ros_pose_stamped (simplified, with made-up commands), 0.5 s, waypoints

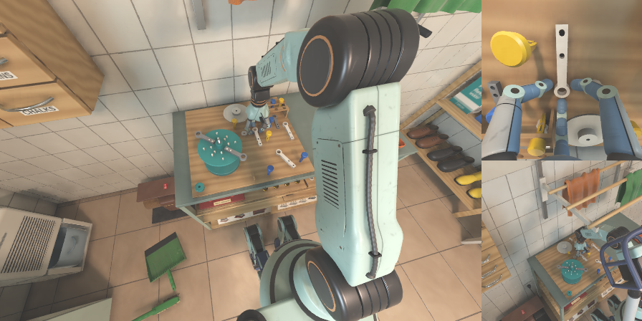R 518 7 27, 0 0 -100, 52 86 0, 34, tips 0 -25 147, 21 13 146, -22 12 147. Base. Camera 53 194 596, 48 -12 -87, -25 -97 0
pose: {position: {x: 0.5177, y: 0.0066, z: 0.0267}, orientation: {x: 0.268, y: 0.963, z: 0.001, w: 0.001}}
gripper: {position: 0.0338}
thumb: {thumb_x: 0.0000, thumb_y: -0.0251, thumb_z: 0.1466}
index: {index_x: 0.0212, index_y: 0.0127, index_z: 0.1465}
middle: {middle_x: -0.0217, middle_y: 0.0124, middle_z: 0.1465}
base: {forward: 0.0000, left: 0.0000, turn_left: 0.000}

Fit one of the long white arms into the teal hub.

pose: {position: {x: 0.5186, y: 0.0064, z: 0.0241}, orientation: {x: 0.273, y: 0.962, z: 0.001, w: 0.006}}
gripper: {position: 0.0208}
thumb: {thumb_x: 0.0000, thumb_y: -0.0178, thumb_z: 0.1471}
index: {index_x: 0.0151, index_y: 0.0081, index_z: 0.1466}
middle: {middle_x: -0.0155, middle_y: 0.0082, middle_z: 0.1467}
base: {forward: -0.0002, left: 0.0004, turn_left: 0.000}
